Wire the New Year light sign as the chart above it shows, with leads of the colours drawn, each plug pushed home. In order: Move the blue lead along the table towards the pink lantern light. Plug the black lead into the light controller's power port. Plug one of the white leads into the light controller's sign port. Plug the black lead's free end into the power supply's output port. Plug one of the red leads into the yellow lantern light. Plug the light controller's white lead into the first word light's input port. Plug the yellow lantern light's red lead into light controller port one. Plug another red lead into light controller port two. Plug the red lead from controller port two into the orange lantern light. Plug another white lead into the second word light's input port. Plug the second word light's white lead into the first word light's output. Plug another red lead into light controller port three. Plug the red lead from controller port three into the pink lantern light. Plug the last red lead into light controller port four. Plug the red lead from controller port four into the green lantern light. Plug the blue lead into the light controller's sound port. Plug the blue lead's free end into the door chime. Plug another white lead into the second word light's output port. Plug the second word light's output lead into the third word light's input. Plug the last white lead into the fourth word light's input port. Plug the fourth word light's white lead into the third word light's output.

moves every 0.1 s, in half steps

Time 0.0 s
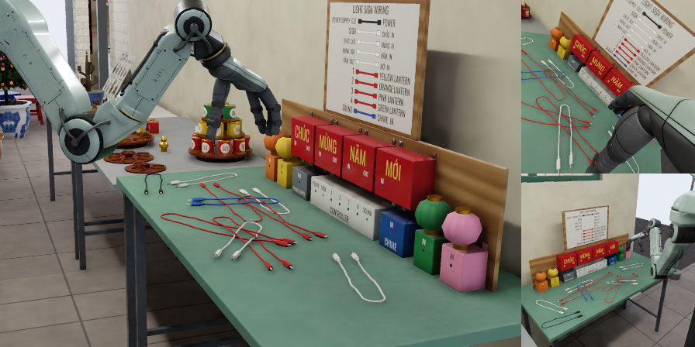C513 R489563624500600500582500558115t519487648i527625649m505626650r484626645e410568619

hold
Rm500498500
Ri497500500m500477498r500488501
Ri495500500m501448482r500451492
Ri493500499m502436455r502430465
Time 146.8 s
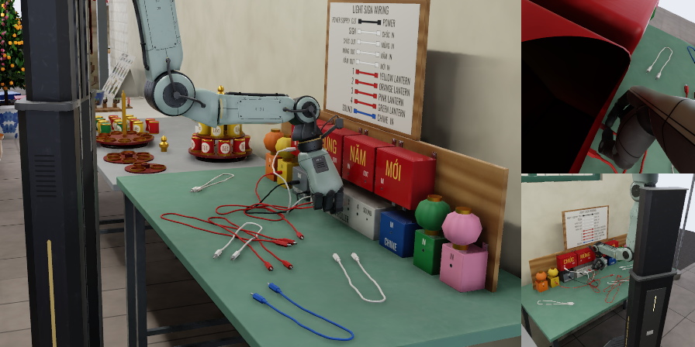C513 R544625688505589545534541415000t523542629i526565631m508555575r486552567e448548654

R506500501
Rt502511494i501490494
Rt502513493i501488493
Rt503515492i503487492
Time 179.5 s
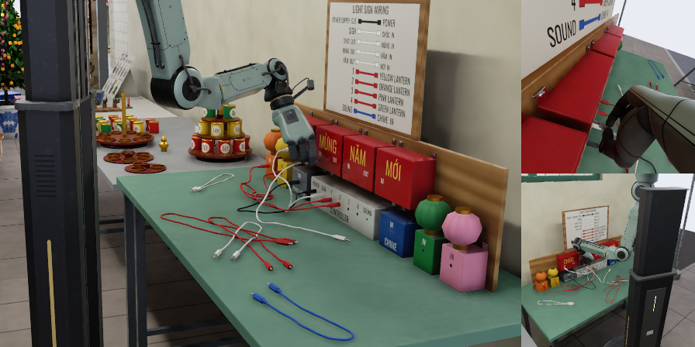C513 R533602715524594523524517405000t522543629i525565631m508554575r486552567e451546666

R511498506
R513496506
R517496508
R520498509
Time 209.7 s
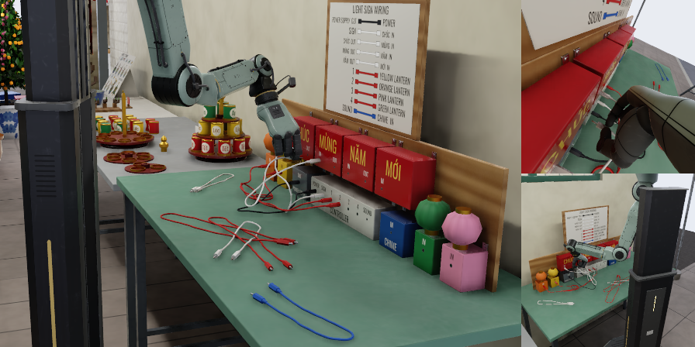C513 R521602731515596524537517409000t526542629i526566630m508554575r486552567e451545671

hold
hold
Rt499511494r500499500
hold
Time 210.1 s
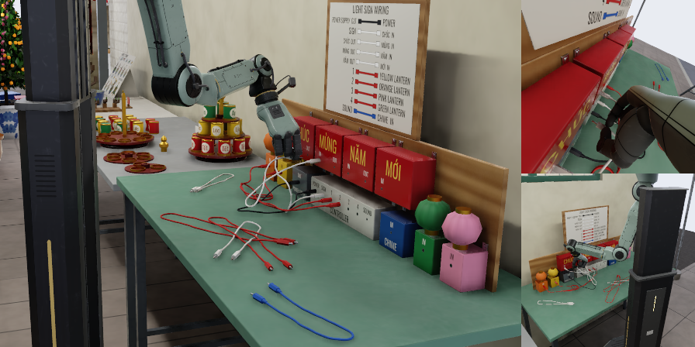C513 R521602731515596524537517409000t526542629i526566630m508554575r486552567e451545671

hold
hold
hold
R512500500500498502500
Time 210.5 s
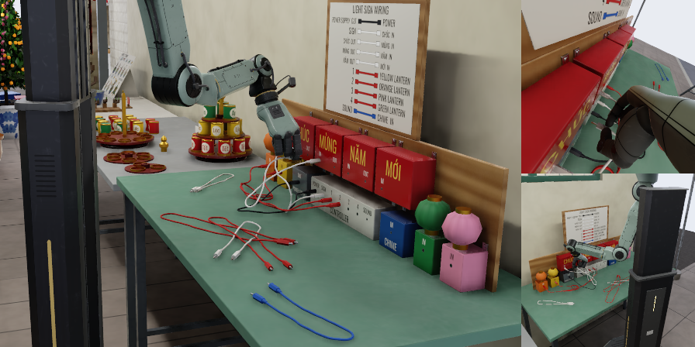C513 R521602731515596524538517409000t525542630i526566630m508554575r486552567e451545671

R521502503500494502500
R519500503
R511500504
R507500503
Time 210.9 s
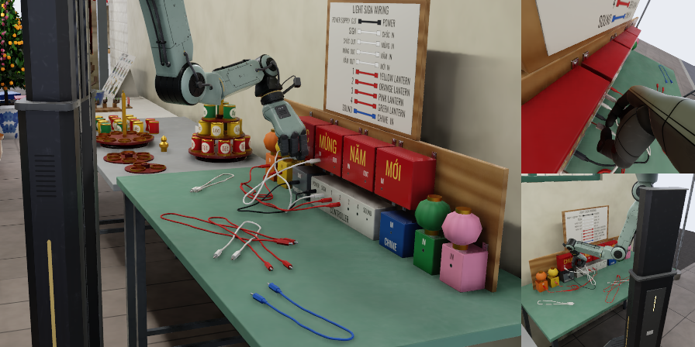C513 R525602732513596525540518410000t525542630i526566630m508554575r486552567e453544673

R506500501
hold
Rt500513492i501489494
R502500502t501513493i501490495
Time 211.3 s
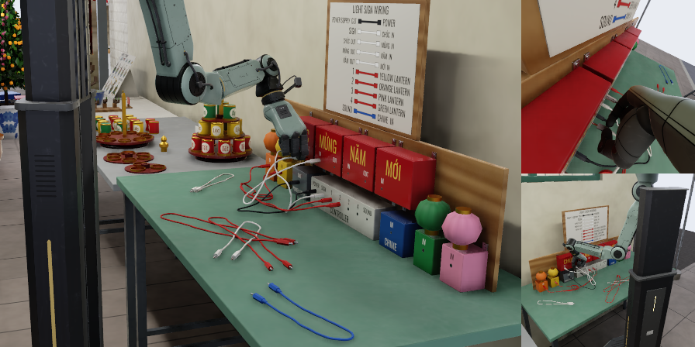C513 R526602732513596525540518410000t524542630i525566630m508554575r486552567e453544673

Rt501511494i502491496
Rt501515492i502488494
R503496504t502517490i503486492
R505494503t502519489i503484491
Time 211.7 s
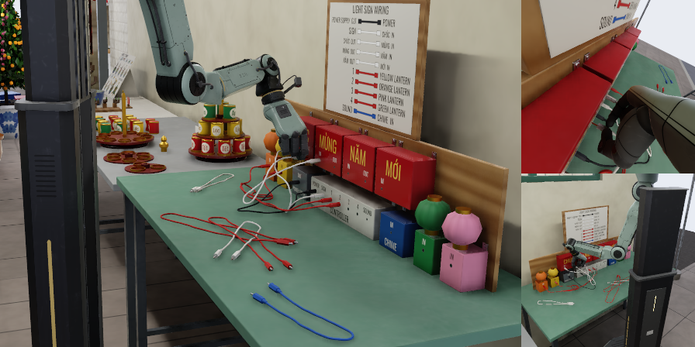C513 R525601732513596525540518410000t524542630i525566631m508554575r486552567e453544673

R507494505t502521487i504483489
R509498507t502523486i504481488
R511500506
R513498508t504523485
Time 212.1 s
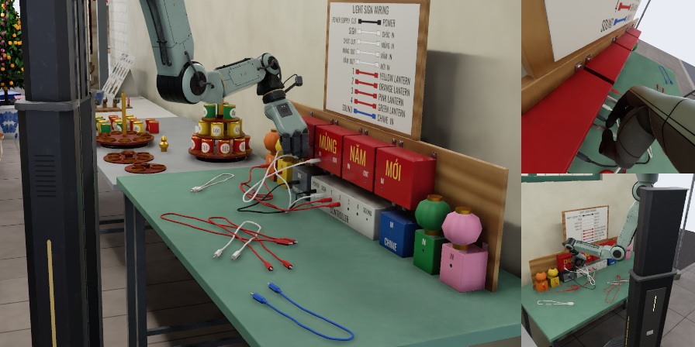C513 R526601732513596525540518410000t521541631i526563628m508554575r486552567e454544674

R515498508t505524484i503483490
R513500504t504523485i503485492
R508500501t503519489i503485491
R506498501
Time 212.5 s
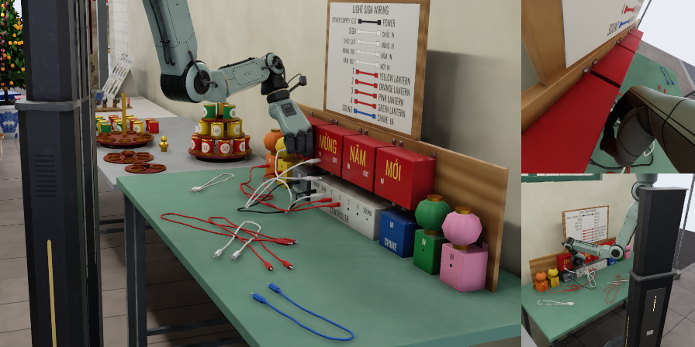C513 R529601733513596525539518410000t522548627i526560628m508554575r486552567e455543675

R505500503t503519489i503484491
R505502505t503520488i503484490
hold
R502502502t503519489i503486491
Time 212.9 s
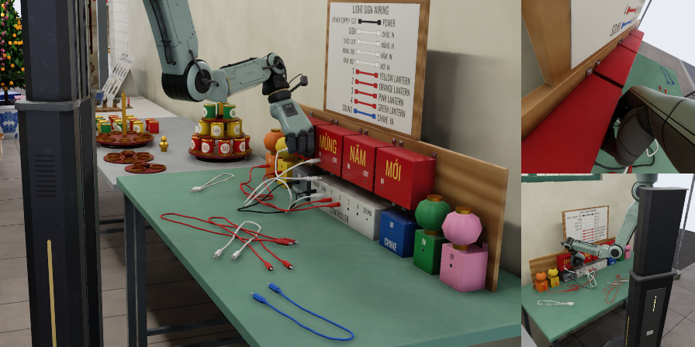C513 R530601734513596525540518410000t522548628i526560628m508554575r486552567e456543676

Rt503514491i503490493m500501498r500501498
Rt502510494i502494496m500501497r500501497
Rt501505496i501498498m500501497
Rt501501499i500502501m500501497r500501498
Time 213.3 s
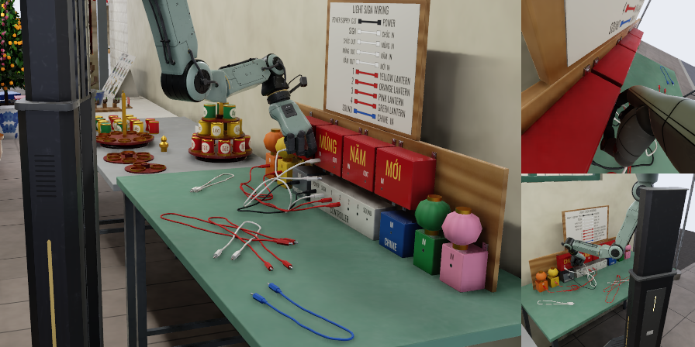C513 R529601734514596525539518410000t522547628i528560628m508556572r487552564e456543676

Rt500498499i498505502m500500501r500501500
Rt500497499i499505502m500499503r500500502
R502500500t500492500i499510502m500497508r500497506
Rt500489501i498514501m500498511r500497509
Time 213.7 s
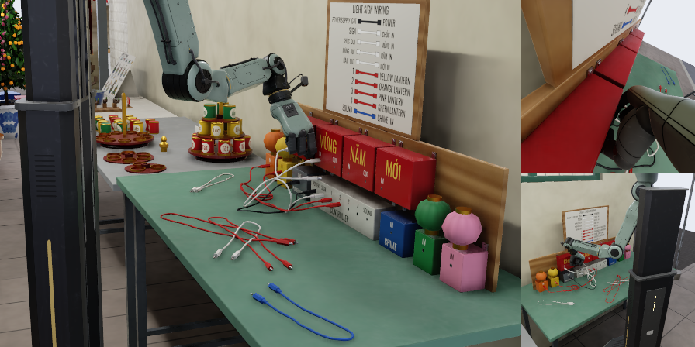C513 R530601734513596525540518410001t522541627i526569630m508553577r487550568e456543676

R500500500i498512501m500498513r500497512
Ri498506500m500499509r500499510
Rm500500506
R492494497r500500502
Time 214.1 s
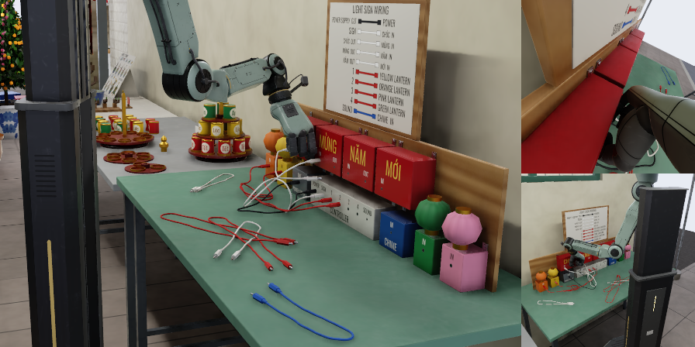C513 R530601734513596525540518410011t522535628i524578631m508552589r487548580e456543677

R478484491t500501500
R465476485i499499500
R459472482
R463476483i500499500
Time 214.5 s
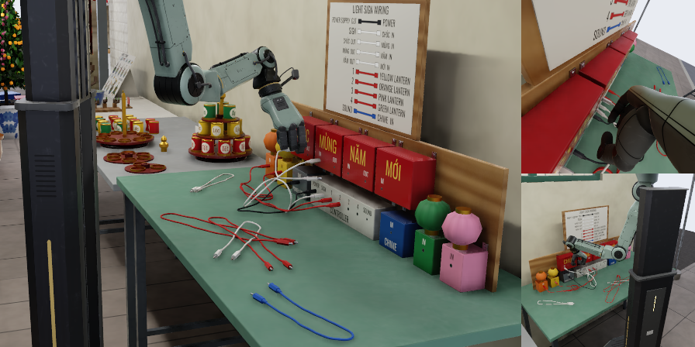C513 R522596731514596525540518410010t522536628i523577631m508552590r487548580e452545672

R472482488
R485488494
hold
hold
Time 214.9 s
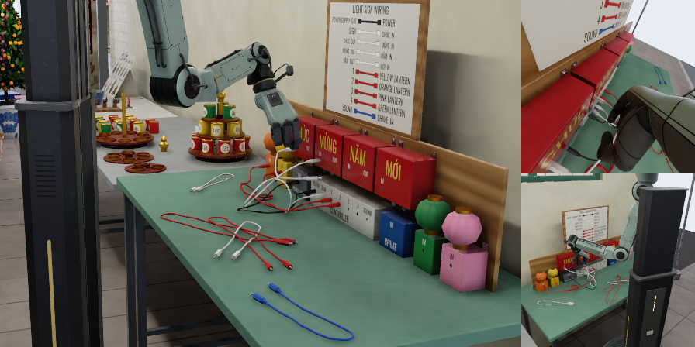C513 R520593730514596525540518410010t522536628i524577631m508552590r487548580e450545670

hold
hold
R499508494493502497500
R499516490487502492500
R498520488480504489500
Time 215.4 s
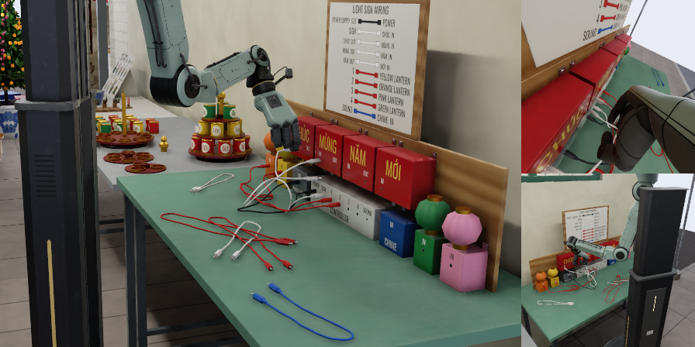C513 R520595729516597520539512409010t522536628i524577631m508552590r487548580e450545671

R500520488474506486500
R500520488471504484500
R500520488471504484500
R500520486471506484500
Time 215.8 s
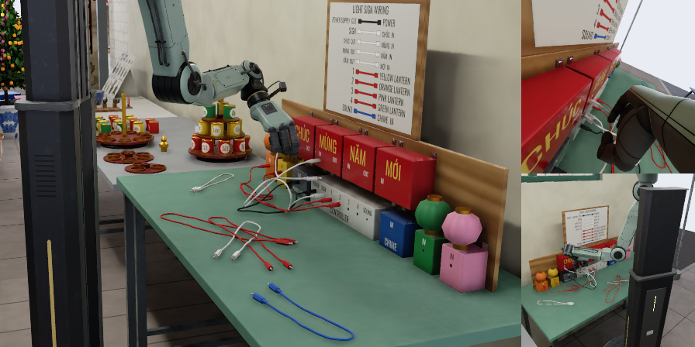C513 R520600725528596499536488407010t522536628i524577631m508552590r487548580e450544676

R500520486472504486500
R500518488478502491500
R501514490485502494500
R499508494493502495500
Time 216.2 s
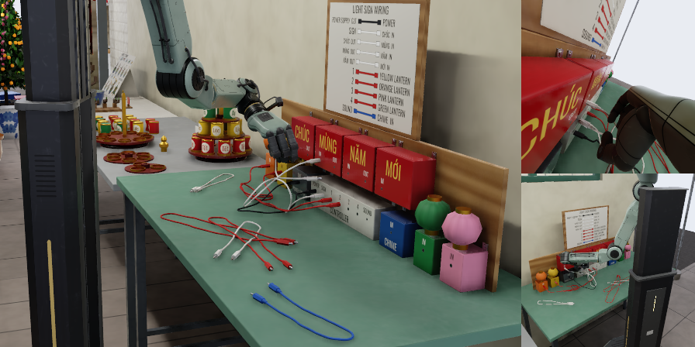C513 R521604721535592482532470410010t522536628i524577631m508552590r487548580e452542682

hold
R500500500500500500500
hold
hold
R500510498
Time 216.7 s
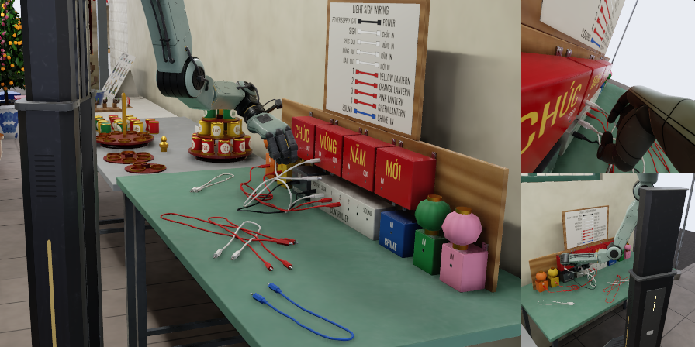C513 R521604721536591481531469410010t522536628i524577631m508552590r487548580e452542682

R501520496
R501524496
R501522496
R503522492
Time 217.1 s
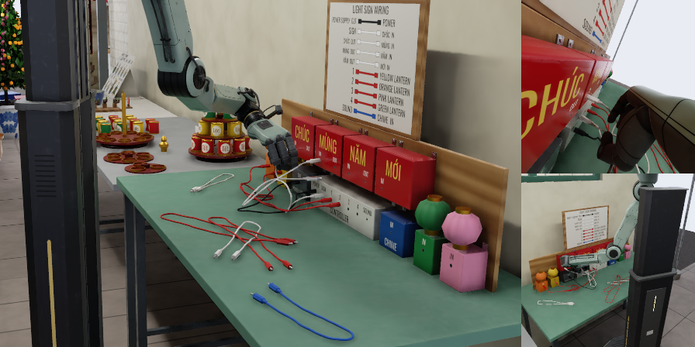C513 R521609720536591481531469410010t522536628i524577631m508552590r487548580e452541683

R504520489
R504520487
R504520487
R506520487i499499500
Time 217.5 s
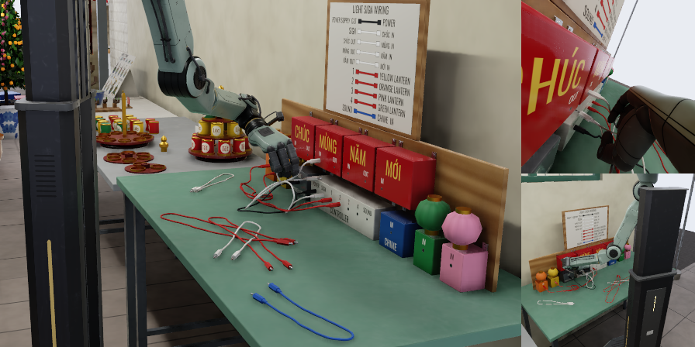C513 R522613718536591481531469410010t522536628i524577630m508552590r487548580e453541682

R504518487
R503512492
Rt501501501
hold
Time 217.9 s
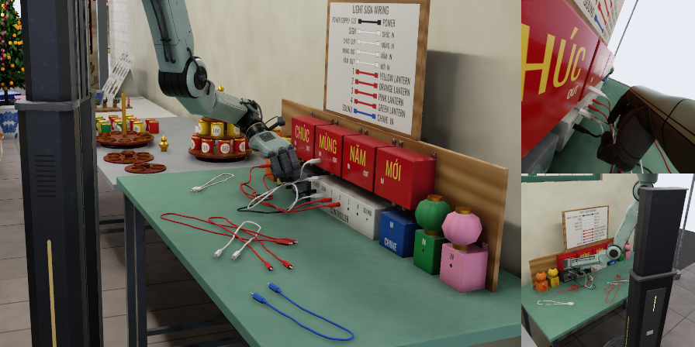C513 R523616716536591481531469410009t522536628i524575630m508552590r487548580e453542682

hold
hold
Rt499503500i500497501
R502500502t500504500i501496501
Ri501495500
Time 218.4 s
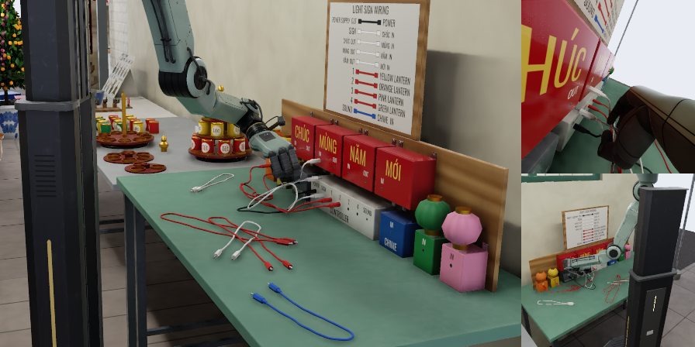C513 R523616716536591481531469410004t522540629i524572631m508552590r487548580e453542682

Rt500503500i501495500
Rt500503500i500495500
Rt500503499i500495500
Rt500504499i500495500
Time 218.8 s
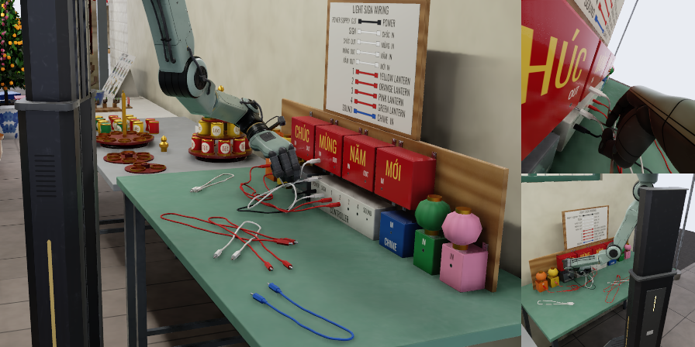C513 R523616716536591481531469410000t523543629i525566631m508552590r487548580e453541682

Rt500504500i501495500
Rt500504500i501495499
Rt500504500i501495499
Rt500504500
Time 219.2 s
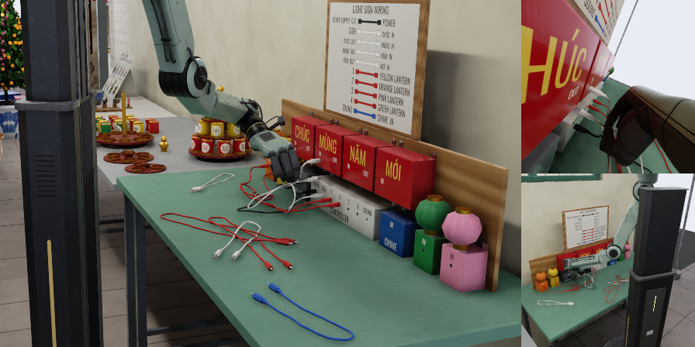C513 R523616716536591481531469410000t522547629i526562631m508552590r487548580e453542682

Rt500505500
Rt500505499
Rt500506499
Rt500506499
Rt500503498i500497498
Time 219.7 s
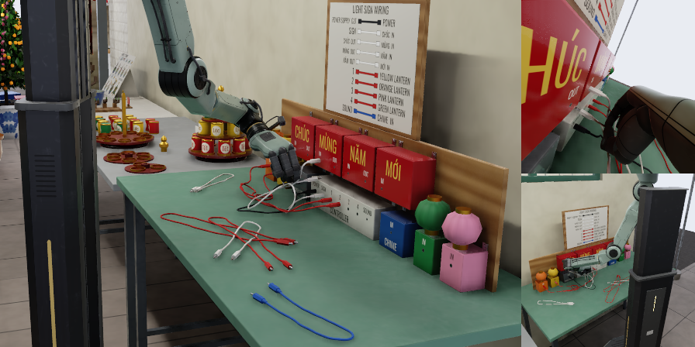C513 R523616716536591481531469410000t522549630i525563632m508552590r487548580e453542682

Rt502510493i502490493m500500497r500500497
Rt503517488i503483488m500499496r500500496
Rt504522485i504478484
Rm500500496r500500496
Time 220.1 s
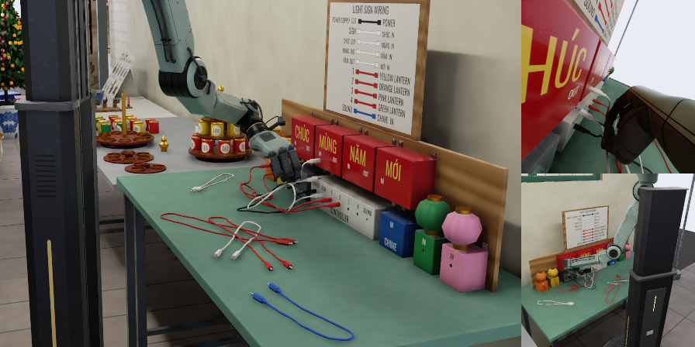C513 R523616716536591481531469410000t521551628i526562631m508552586r487548576e453542682

Ri504480485m500500496
Rm500500496r500500497
Rm500500496r500501497
Rm500500496r500501497
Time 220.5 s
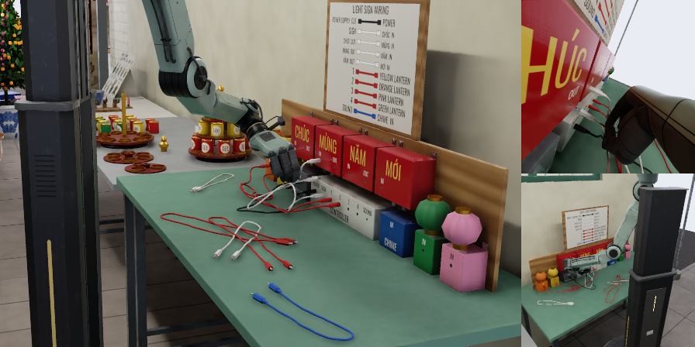C513 R523616716536591481531469410000t520551628i525562630m508552581r487549572e453542682

Rm500500496r500501497
Rm500501497r500501497
Rm500501498
Rm500501498r500501498
Rm500501499r500502499
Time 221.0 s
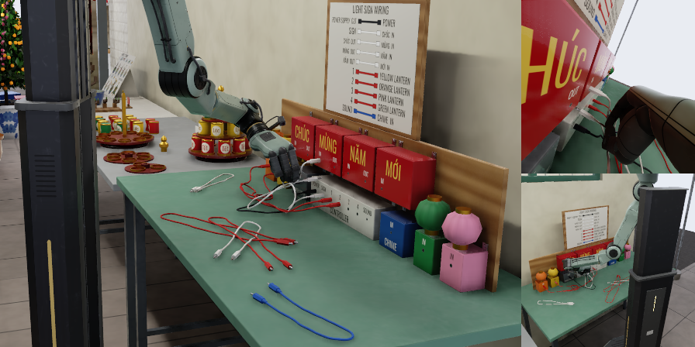C513 R523616716536591481531469410000t520551628i525562630m508553576r487551568e453541682

Rm500501499
hold
hold
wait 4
R496496501
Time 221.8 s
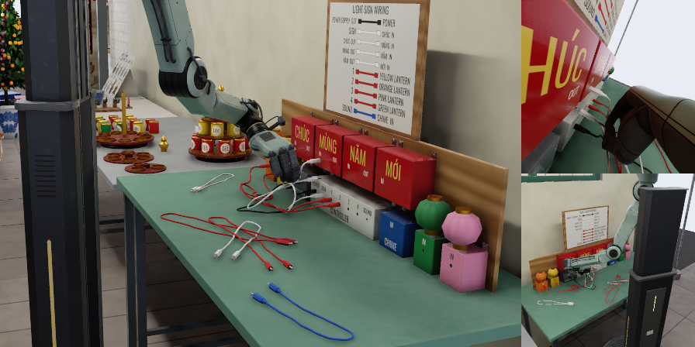C513 R523616716536591481531469410000t520551628i525562630m508554576r487552568e453542682

R490494501
R488492502
R490492501
R496494501
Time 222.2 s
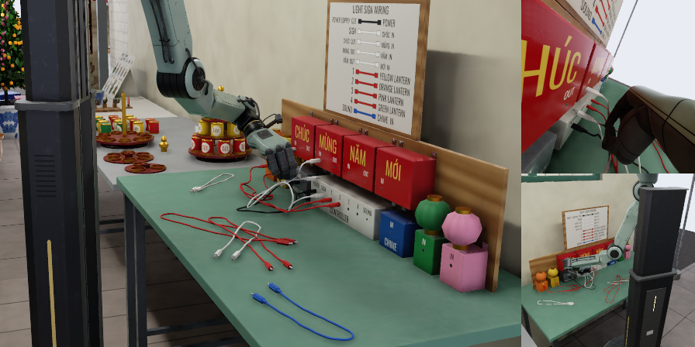C513 R521614717536591481531469410000t520551628i525562630m508554576r487552568e452542681

hold
hold
R500500500
hold
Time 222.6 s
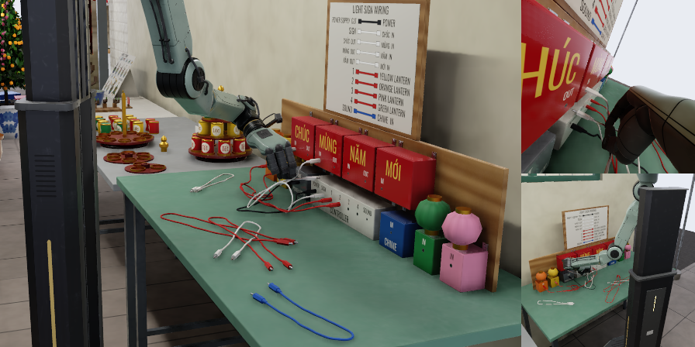C513 R521614717536591481531469410000t520551628i525562630m508554576r487552568e452542681

hold
hold
hold
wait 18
Rt505519488i504481487m500500501r500499500
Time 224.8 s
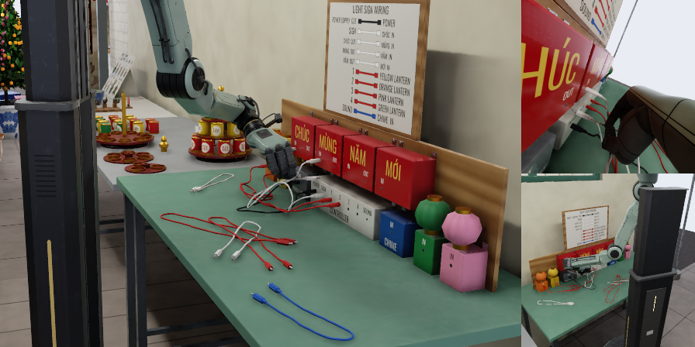C513 R521614717536591481531469410000t520551628i525562630m508554576r487552568e452542681

R500498500t504509494i502492493m500500502r500498504
Rt502493500i499507498m500499508r500499506
Rt502486502i498514500m500497511r500497509
Rt501486503i498513501m500499506r500498508
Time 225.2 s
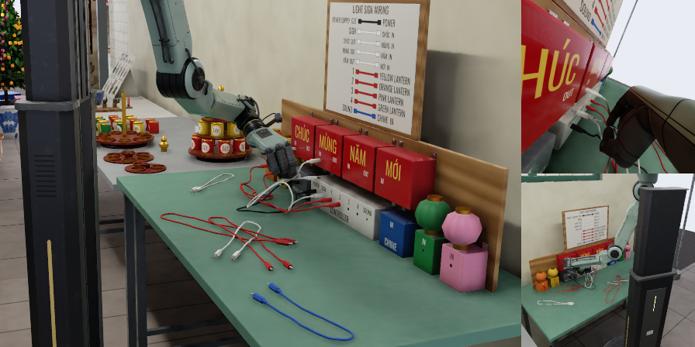C513 R521613717536591481531469410001t522542629i524571630m508552585r487549576e452542681

Rt500491501m500500503r500499506
Rm500500503r500500503
Ri500502500m500500504
R504506497
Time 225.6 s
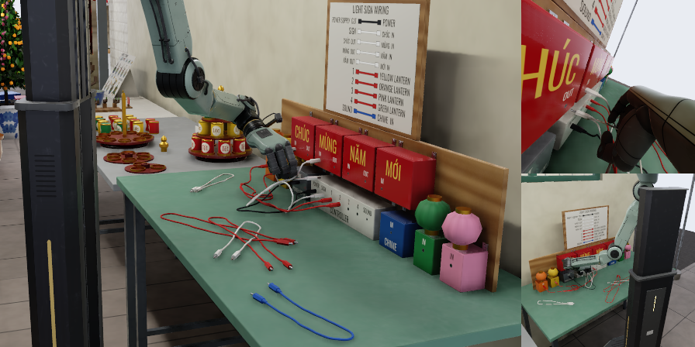C513 R521614717536591481531469410009t522536629i523577630m508552589r487548580e452542681

R506510497
R506512497
R507514495
R507514495
